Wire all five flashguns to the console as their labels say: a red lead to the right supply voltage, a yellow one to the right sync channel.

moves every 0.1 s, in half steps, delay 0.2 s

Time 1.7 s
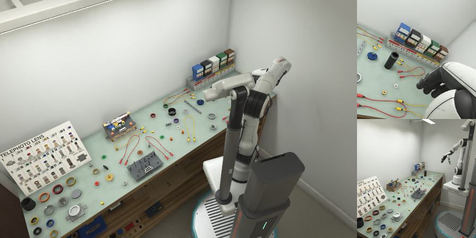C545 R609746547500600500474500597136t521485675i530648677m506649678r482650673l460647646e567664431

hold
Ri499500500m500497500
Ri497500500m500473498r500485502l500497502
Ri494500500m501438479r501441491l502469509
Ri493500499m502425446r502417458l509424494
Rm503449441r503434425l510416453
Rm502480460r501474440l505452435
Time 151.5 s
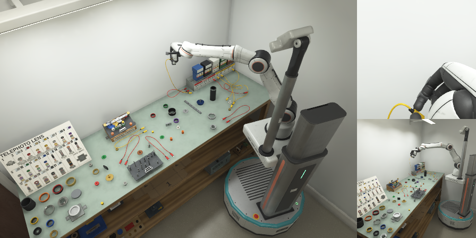C545 R477721619469590530489465593000t525553654i526579657m509564589r486561579l469559572e600679527

R502466499503500505500t501505498i501496498
R503472498502500506500
R503474498502500506500
R504474499
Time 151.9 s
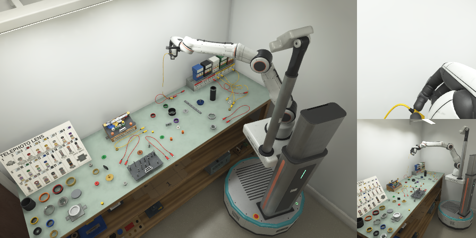C545 R476713619464588532491462592000t525553654i526579657m509564589r486561579l469559572e602678526

R502474499502500503500
R502474499503500505500
R503474498
R505472497501500504500
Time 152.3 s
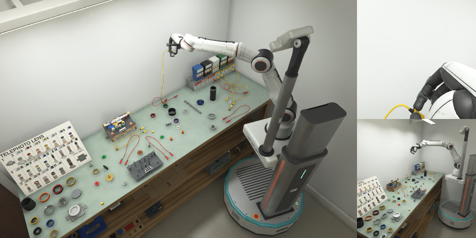C545 R476708619462586534492461592000t525553654i527579657m509564589r486561579l469559572e602677526

R503472498502500506500
R504474499
R503474498502500503500
R503470498503500505500
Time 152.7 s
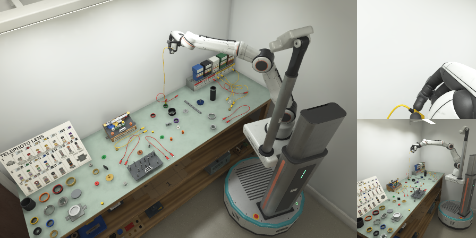C545 R476702619459584535493459591000t525553654i527579657m509564589r486561579l469559572e603677526

R503464498503500508500
R504456499503500508500
R506448498503500508500
R508442497504500509500
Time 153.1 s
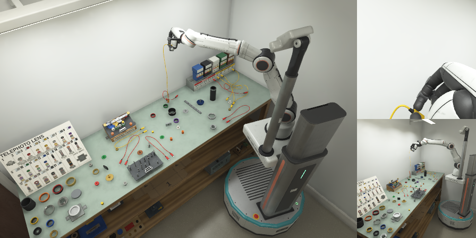C545 R476695619455582536495457590000t525553654i527579657m509564589r486561579l469559572e604676525

R509434499505500511500
R509426499506500513500
R509420499506500513500
R511420498506500513500
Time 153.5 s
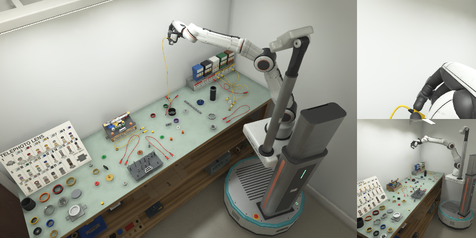C545 R476682619450577539498454589000t525553654i527579657m509564589r486561579l469559572e605675525

R509428499506500513500
R508442497505500511500
R504464499504500507500t501505498i500494497
R504484499502500503500t501504498i500495497
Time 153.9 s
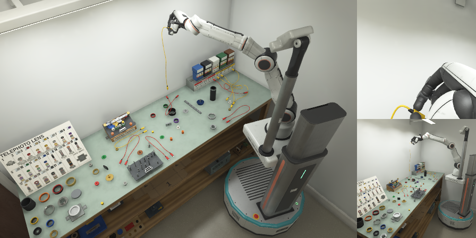C545 R477665619443571542502451587000t525553654i527579657m509564589r486561579l469559572e606675525

hold
hold
hold
hold
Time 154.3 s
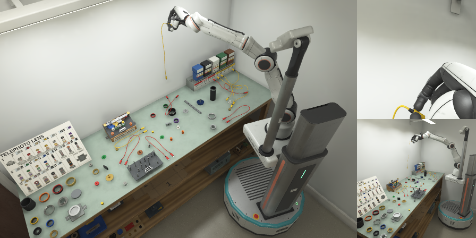C545 R478662619442569543503450586000t525553654i526579656m509564589r486561579l469559572e606675525

R503496498
hold
hold
hold
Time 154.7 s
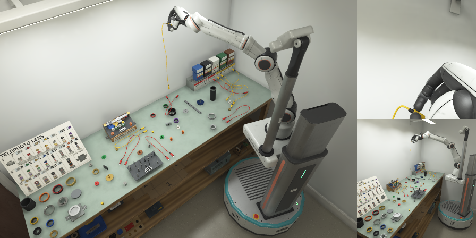C545 R478662619442569543503450586000t525553654i526579656m509564589r486561579l469559572e606675525

hold
hold
hold
hold
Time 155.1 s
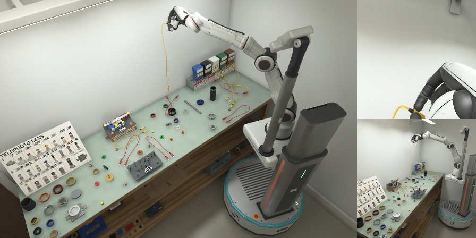C545 R478662619442569543503450586000t525553654i526579656m509564589r486561579l469559572e606675525

hold
hold
hold
hold
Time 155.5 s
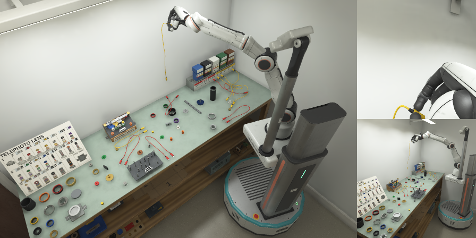C545 R478662619442569543503450586000t525553654i526579656m509564589r486561579l469559572e606675525

hold
hold
hold
hold
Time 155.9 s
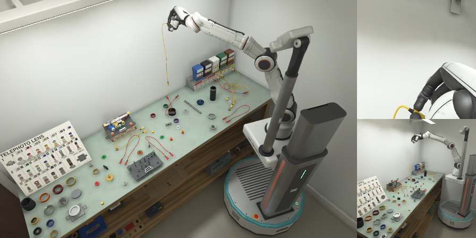C545 R478662619442569543503450586000t525553654i526579656m509564589r486561579l469559572e606675525

hold
hold
hold
hold
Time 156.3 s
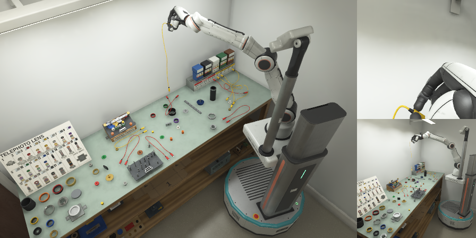C545 R478662619442569543503450586000t525553654i526579656m509564589r486561579l469559572e606675525

hold
hold
hold
hold
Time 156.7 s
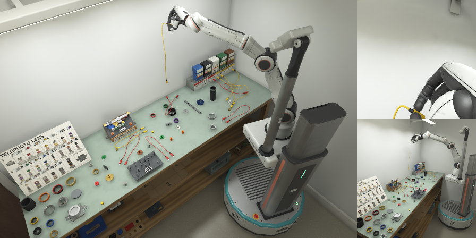C545 R478662619442569543503450586000t525553654i526579656m509564589r486561579l469559572e606675525

hold
hold
hold
hold
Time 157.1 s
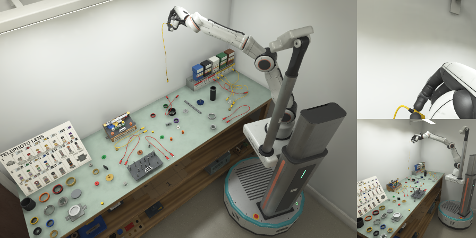C545 R478662619442569543503450586000t525553654i526579656m509564589r486561579l469559572e606675525

hold
hold
hold
hold
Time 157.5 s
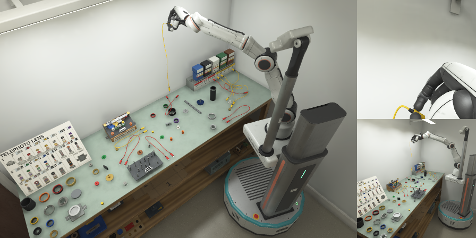C545 R478662619442569543503450586000t525553654i526579656m509564589r486561579l469559572e606675525

hold
hold
hold
hold
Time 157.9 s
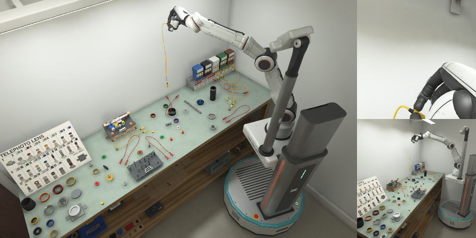C545 R478662619442569543503450586000t525553654i526579656m509564589r486561579l469559572e606675525

hold
hold
hold
hold
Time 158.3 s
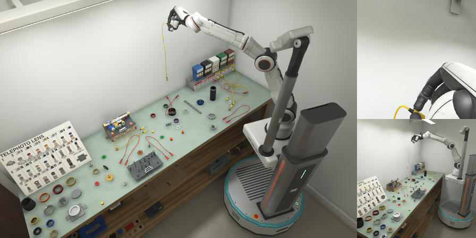C545 R478662619442569543503450586000t525553654i526579656m509564589r486561579l469559572e606675525

hold
hold
hold
hold
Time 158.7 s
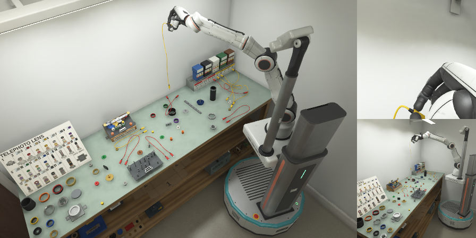C545 R478662619442569543503450586000t525553654i526579656m509564589r486561579l469559572e606675525

hold
hold
hold
hold
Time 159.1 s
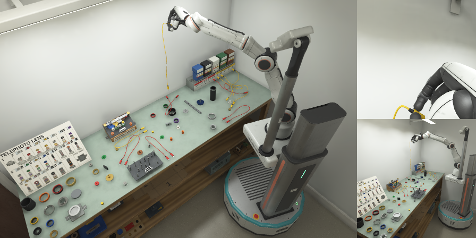C545 R478662619442569543503450586000t525553654i526579656m509564589r486561579l469559572e606675525

hold
hold
hold
hold
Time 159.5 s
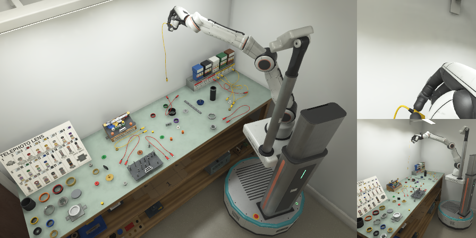C545 R478662619442569543503450586000t525553654i526579656m509564589r486561579l469559572e606675525

hold
hold
hold
hold
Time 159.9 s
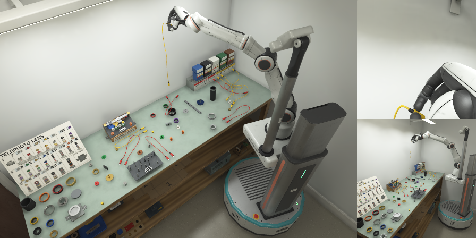C545 R478662619442569543503450586000t525553654i526579656m509564589r486561579l469559572e606675525

hold
hold
hold
hold
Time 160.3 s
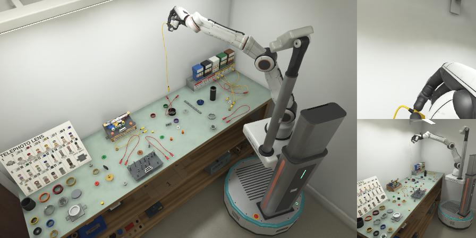C545 R478662619442569543503450586000t525553654i526579656m509564589r486561579l469559572e606675525

hold
hold
hold
hold
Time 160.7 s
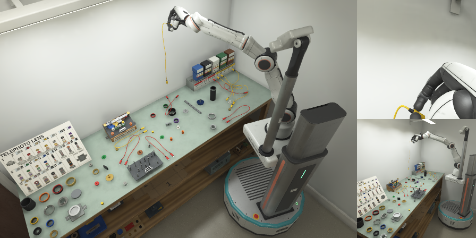C545 R478662619442569543503450586000t525553654i526579656m509564589r486561579l469559572e606675525

hold
hold
hold
hold
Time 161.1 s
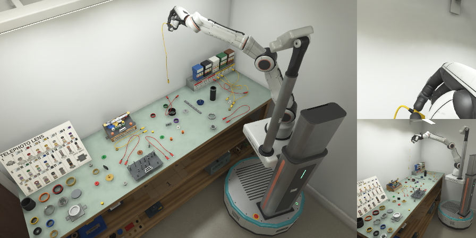C545 R478662619442569543503450586000t525553654i526579656m509564589r486561579l469559572e606675525

hold
hold
hold
hold
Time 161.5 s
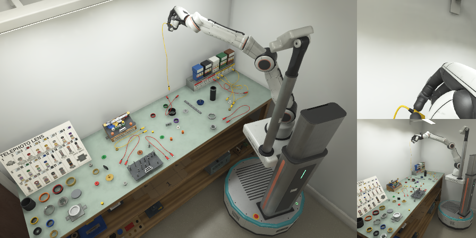C545 R478662619442569543503450586000t525553654i526579656m509564589r486561579l469559572e606675525

hold
hold
hold
hold
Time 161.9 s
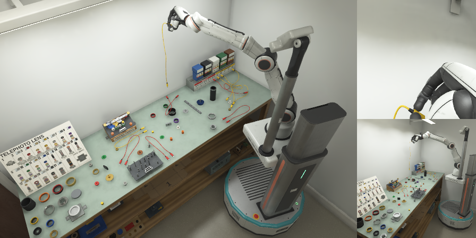C545 R478662619442569543503450586000t525553654i526579656m509564589r486561579l469559572e606675525

hold
hold
hold
hold
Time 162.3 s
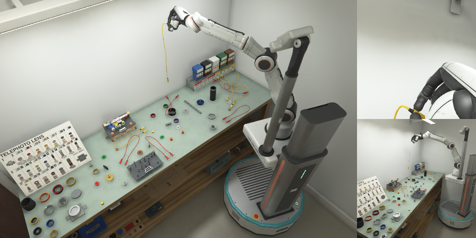C545 R478662619442569543503450586000t525553654i526579656m509564589r486561579l469559572e606675525

Rt500504499
hold
hold
hold
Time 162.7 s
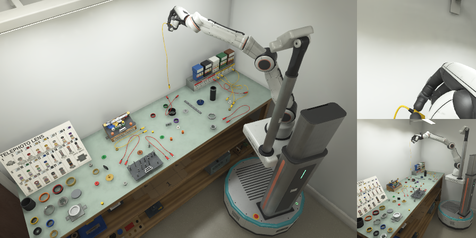C545 R478662619442569543503450586000t525553655i526579656m509564589r486561579l469559572e606675525

hold
hold
hold
hold
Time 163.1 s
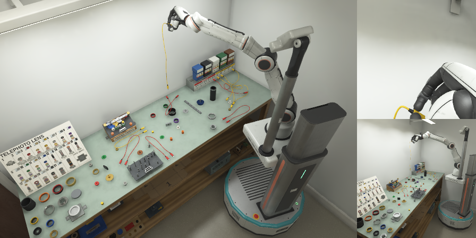C545 R478662619442569543503450586000t524553655i526579656m509564589r486561579l469559572e606675525

hold
hold
hold
hold
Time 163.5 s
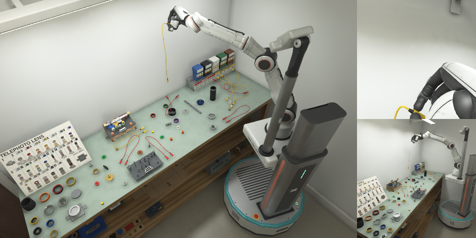C545 R478662619442569543503450586000t525553655i526579656m509564589r486561579l469559572e606675525

hold
hold
hold
hold
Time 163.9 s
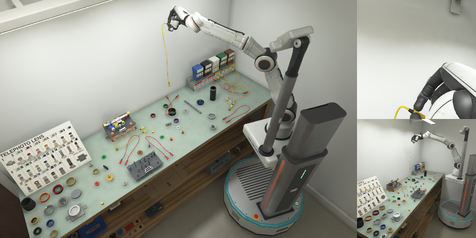C545 R478662619442569543503450586000t525553655i526579656m509564589r486561579l469559572e606675525

hold
hold
hold
hold
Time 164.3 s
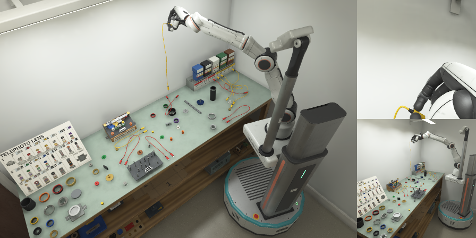C545 R478662619442569543503450586000t525553655i526579656m509564589r486561579l469559572e606675525

hold
hold
hold
hold
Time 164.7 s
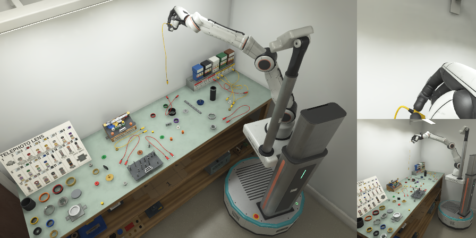C545 R478662619442569543503450586000t525553655i526579656m509564589r486561579l469559572e606675525

hold
hold
hold
hold
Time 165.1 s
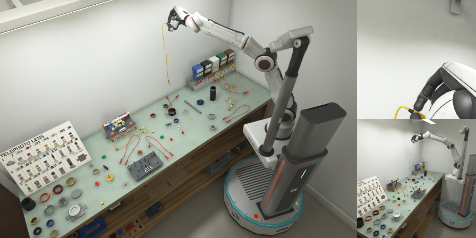C545 R478662619442569543503450586000t525553655i526579656m509564589r486561579l469559572e606675525

hold
R503494498
R506476498
R512460497
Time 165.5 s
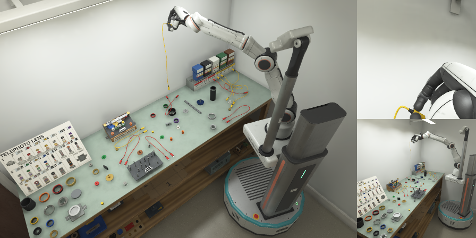C545 R478662619442569543503450586000t525553655i526579656m509564589r486561579l469559572e606675525

R539462491496502501500
R572472486494506502500
R603480492492510503500t500505498i501495497
R619486503488512503500t500506497i501494496
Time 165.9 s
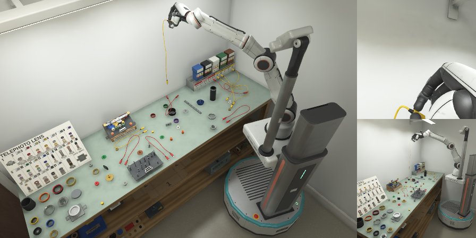C545 R485655618442570542506452587000t525553655i526579656m509564589r486561579l469559572e610673523

R626490513486514504500t501507497i502493496
R626488518487518506500t501508496i502492495
R625488519488520508500t501509496i502491495
R624488521488520510500t501510495i501490494
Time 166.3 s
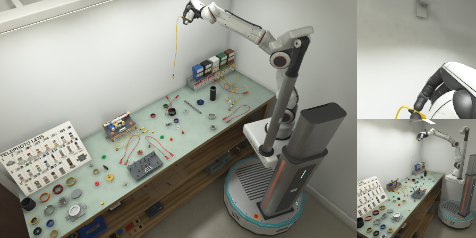C545 R509653619443570542515459590000t525553655i527579656m509564589r486561579l469559572e629666516

R625488526489524512500
R621490531489526512500
R618492537489526512500
R616494541489528512500
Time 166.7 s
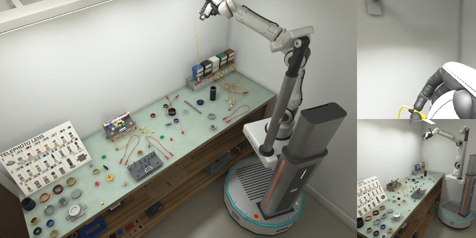C545 R538650625443568546536470588000t525553654i526579656m509564589r486561579l469559572e642664509

R616498549490530514500
R609500553490532514500
R606502560490534514500
R604502563491534515500
